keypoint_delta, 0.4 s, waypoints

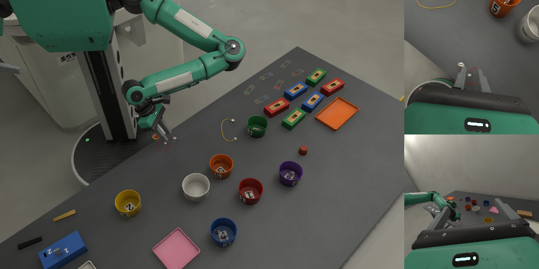R -533 596 685, 98 7 -18, -18 -1 -98, 110. L -147 952 807, 43 89 -13, -29 0 -96, 26. Camera 1010, -1 76 65, 100 1 0

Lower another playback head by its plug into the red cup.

R500500500500500500500500500 L492514499504502509498501511
